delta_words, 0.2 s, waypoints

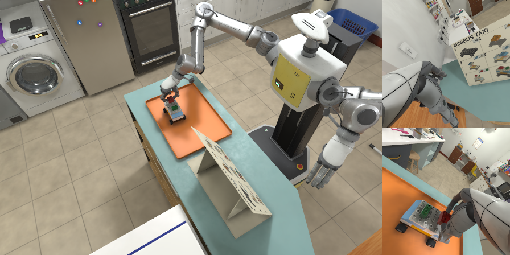R -161 983 950, -2 100 2, -92 -1 -39, 14, tips 16 29 122, 20 70 123, 7 49 68, -11 46 60. L 409 798 412, 0 100 0, 60 0 80, 104, tips 9 10 133, 25 -112 135, 6 -113 135, -11 -113 131. Base. Camera 1089, -4 79 61, 100 5 0

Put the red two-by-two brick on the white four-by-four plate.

R down 7 tipaway 1 cw 1 close 14t504528489i503474487m500500501r500500500 L near 1 tipaway 0 B500500500
